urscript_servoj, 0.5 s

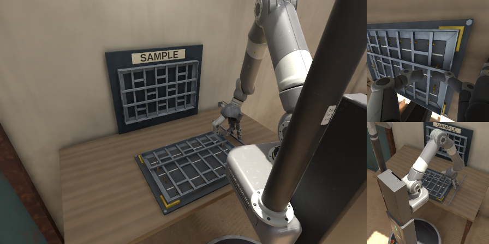R joints -2 40 -13 116 29 53 13, 499 30 77, -12 38 -92, 27 -87 -40, 18, tips 0 -22 158, 30 126 156, 0 20 160, -30 125 157. Torso joints 809. Base. Camera -283 420 680, 82 -20 -53, -21 -98 3
servoj([-0.0308, 0.6979, -0.2228, 2.0174, 0.5124, 0.9269, 0.2341])
rq_move(225)
set_thumb([0.000, -0.022, 0.158])
set_index([0.030, 0.126, 0.156])
set_middle([0.000, 0.020, 0.160])
set_ring([-0.030, 0.125, 0.157])
set_torso([0.809])
set_base([0.000, 0.000, 0.0000])

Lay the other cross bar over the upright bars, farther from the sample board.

servoj([-0.1194, 0.6818, -0.3422, 2.0116, 0.4430, 0.7931, 0.3520])
set_thumb([0.000, -0.021, 0.158])
set_index([0.030, 0.125, 0.157])
set_base([0.000, 0.000, -0.0004])
